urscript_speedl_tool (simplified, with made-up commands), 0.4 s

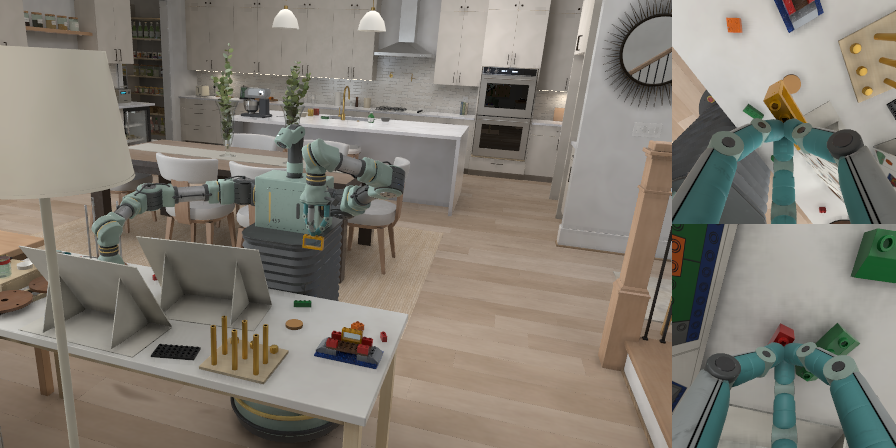R -739 797 1649, 0 100 0, 39 0 92, 0, tips 0 -8 147, 6 4 147, -6 4 147. L -43 490 1515, 0 100 0, -26 0 -97, 0, tips 0 7 147, 6 -4 147, -6 -4 147. Base. Camera 833, 1 29 96, 100 -5 0

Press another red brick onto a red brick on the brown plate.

right: speedl(in_tool([0.000, 0.001, -0.118, 0.00, 0.00, 0.00]), a=5)
right: rq_move(255)
right: set_thumb([0.000, 0.000, 0.000])
right: set_index([0.000, 0.000, 0.000])
right: set_middle([0.000, 0.000, 0.000])
left: speedl(in_tool([0.115, 0.091, 0.157, 0.00, 0.01, 0.02]), a=5)
left: rq_move(255)
left: set_thumb([0.000, 0.000, 0.000])
left: set_index([0.000, 0.000, 0.000])
left: set_middle([0.000, 0.000, 0.000])
set_base([0.000, 0.000, 0.000])
